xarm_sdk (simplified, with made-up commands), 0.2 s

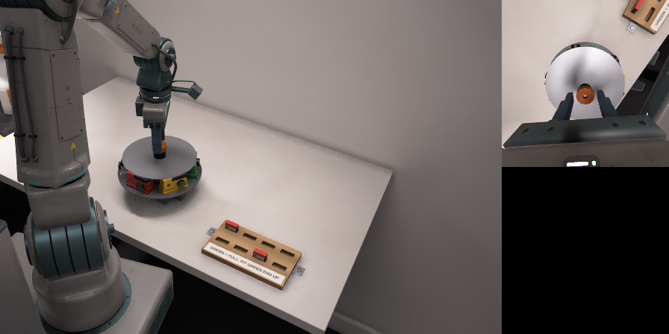R 443 12 151, 0 0 -100, -96 -28 0, 45. Camera -363 -355 759, 78 14 -61, 23 -97 8
arm.set_servo_cartesian([443.3, 12.4, 150.6, -180.0, 0.0, -74.0])
arm.set_gripper_position(350)

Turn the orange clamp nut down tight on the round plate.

arm.set_servo_cartesian([435.4, 12.5, 187.3, -179.9, 0.0, -74.0])
arm.set_gripper_position(537)
